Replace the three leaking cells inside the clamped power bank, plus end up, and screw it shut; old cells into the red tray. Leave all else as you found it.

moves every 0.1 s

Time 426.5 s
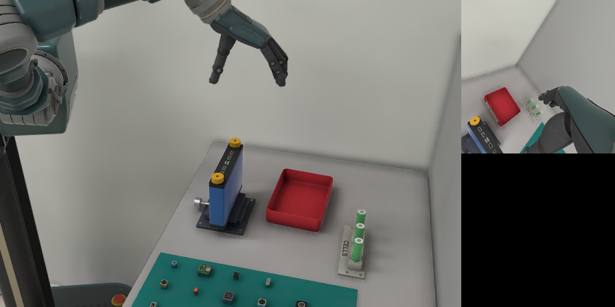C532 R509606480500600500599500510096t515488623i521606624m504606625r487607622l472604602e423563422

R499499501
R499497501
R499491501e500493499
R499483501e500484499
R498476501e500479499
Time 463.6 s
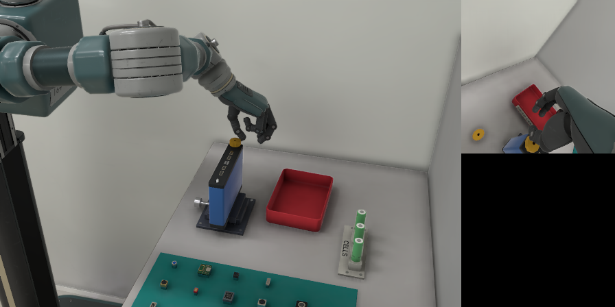C532 R512654508501600500600499501023t518534622i524571625m506571625r490540566l479539559e472577429

R481501497500517501500t501491502
R483501493499517501500t497487503
R491501488499518501500t495487502
R499502485499518501500t493490501
R508501485500517500500t495495500
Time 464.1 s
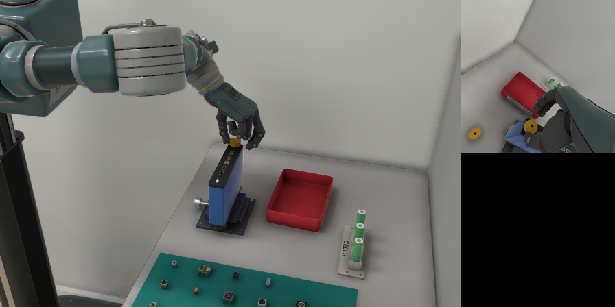C532 R507655502500600500595500470039t517517625i524571625m506571625r490540566l479539559e473578432

R512500487500516500500t495498500e501500503
R515500490499517500500t496503500
R515500494499517500500t499508500
R510500502500517500500t504511500
R504500509500517500500t508512500
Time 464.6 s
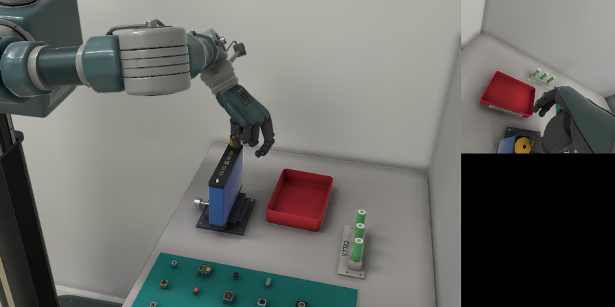C532 R513655498500600500582500442036t507521624i524571625m506571625r490540566l479539559e475579436

R495500514500517500500t509508500
R489500517500517499500t509502500
R484500516500517500500t507495501
R481501512500516500500t504489502e505503520
R482501504499516500500t499486502
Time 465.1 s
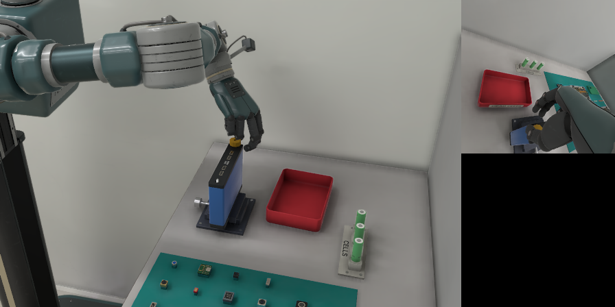C532 R508654504501600500561500421028t522529623i524571625m506571625r490540566l479539559e478581446

R485501495499517500500t496487502
R491501487500517501500t495491501
R496500483500516501500t495496500
R501499482500516500500t496501500e498495494
R504500483500517500500t496507499e497488496
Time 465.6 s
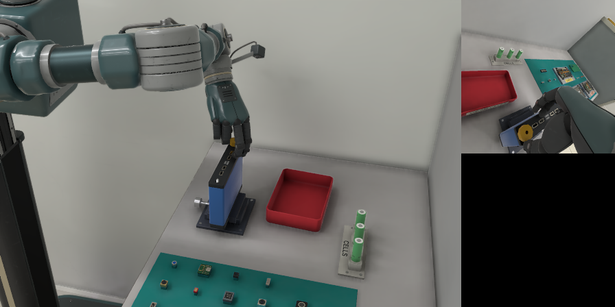C532 R505655497500600500534500406048t512508625i524571625m506571625r490540566l479539559e478582446

R508499485500517500500t499512499e499494500
R512499489499517500500t504516499e500499501
R515500502500517500500t509513500e503499515
R514500517500517500500t509508500e505498530
R506499526499517499500t503500501e505501533
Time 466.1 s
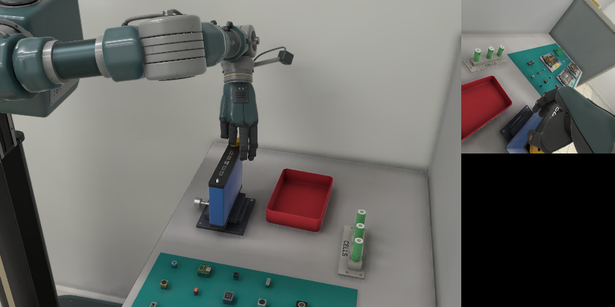C532 R511655497500600500503500400031t516526624i524571625m506571625r490540566l479539559e479580451

R497499526499516499500t500497501e504505528
R490499519500513500500
R484500514500510501500t499497500e498486521
R482501510500509501500e486448538
R489499504500507499500e484448534
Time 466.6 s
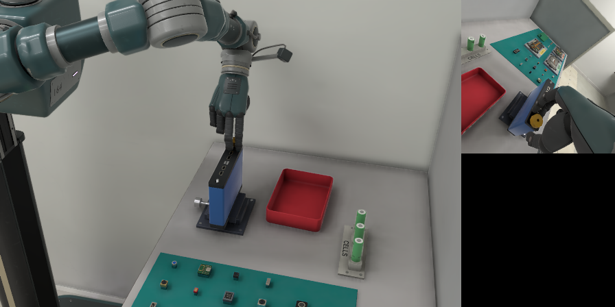C532 R505655506500600499481499402035t515522625i524571625m506571625r490540566l479539559e478571466

R496498499501504499500
R500500497
hold
hold
hold
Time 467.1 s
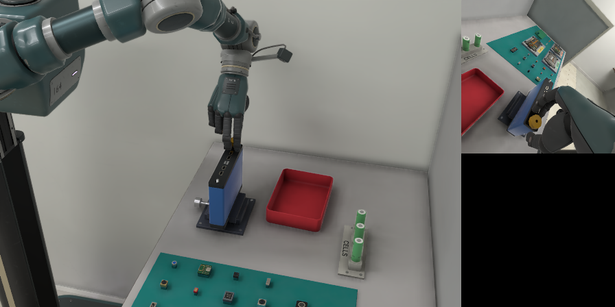C532 R505655505500600500479500402036t515521625i524571626m506571625r490540566l479539559e475566469

hold
hold
hold
R499500499
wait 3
Rt500505500i500495500m500496500
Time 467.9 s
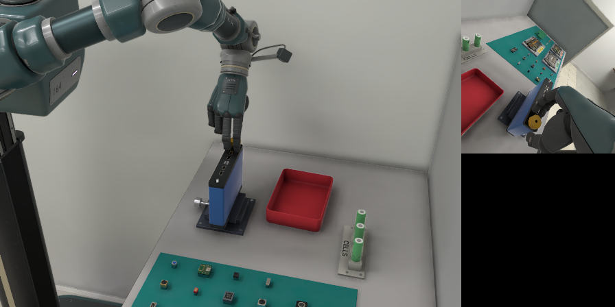C532 R505655505500600500479500402035t515521625i524571626m506571625r490540566l479539559e476566469

Rt500511500m500491500
Rt500506500i500494500m500491500
Rt500505500i500494500m500496500
Ri500499500
Rt501508498i499497499m500497499r500501498l500500499
Rt501510497i499497498m500496498r500500497l500500497
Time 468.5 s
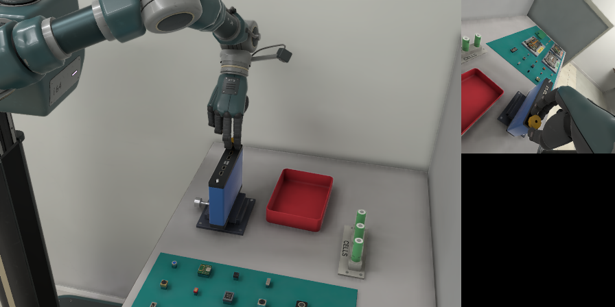C532 R505655505500600500480500402020t515530625i524564625m506564625r490540566l479539559e476566469

Rt501510497i499496499m500495498r500500497l501500497
R499499500499496500500t501511496i499495498m500494497r500500497e501504497
R499499500499484500500t501513496i499494498m500493497r500500497l501501498e504510488
R499500500500471500500r500500497l500500498e507518476
R499500500501459500500t500515495i499493498m500493497r500500497l500500498e508525466
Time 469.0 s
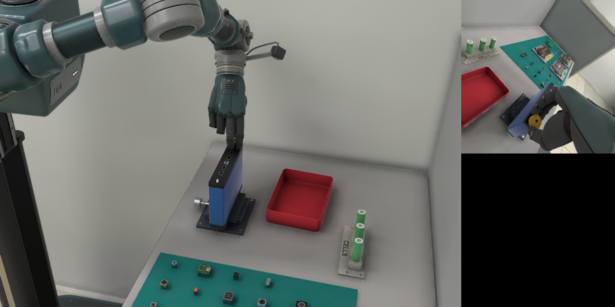C532 R505655505499600499502499400017t516531624i523563625m506563624r490540561l479540555e477570464

R500499501501452499500t500516495m500492497r500500497l500500498e505524463
R500499501500450499500t501518494i499492498m499491497l500501498
R500499501500449499500t501520493i499491497m499490496r500501498l500501498
R500498501500449499500
R499498501501450499500t502520493r499501499l500501499e487488462
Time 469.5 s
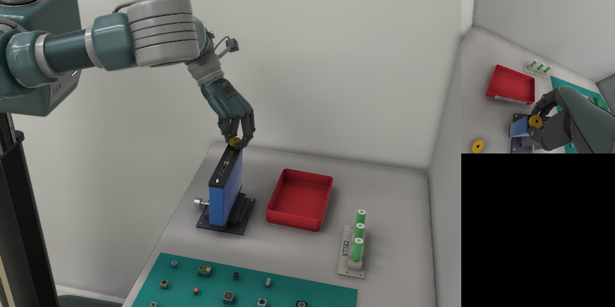C532 R505655505499600500581500441016t514532624i524562624m505562624r491541558l479540552e476573445

R499497500500450499500r499501499
R499497501500449499500e482494456
R499496501500449500500
R499496501500452500500r500501499l500501499e480496462
R499495501501460499500e483494473
